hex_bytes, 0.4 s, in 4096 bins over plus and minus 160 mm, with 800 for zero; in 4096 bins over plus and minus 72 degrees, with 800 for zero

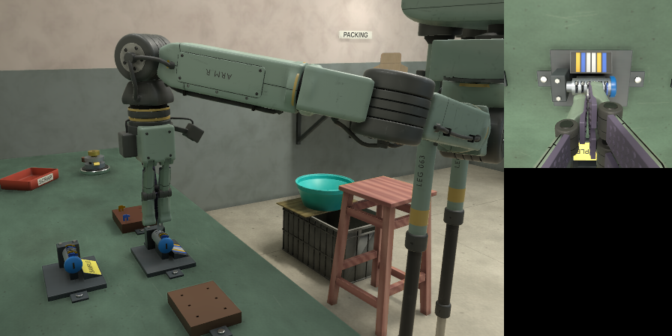R -158 256 690, 0 100 0, 47 0 -88, 0. Camera 1158, 0 25 97, 100 0 0

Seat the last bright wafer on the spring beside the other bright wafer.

7F680181F805803800FFB
